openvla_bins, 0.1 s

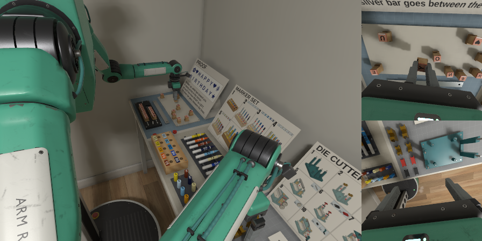R 132 227 494, -1 81 59, 34 56 -76, 110. L -38 -155 1342, -1 81 59, 25 58 -78, 19. Base. Camera 740, 1 -81 -59

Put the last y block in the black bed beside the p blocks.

128 128 128 128 128 128 255 112 130 124 127 156 148 0 128 128 128
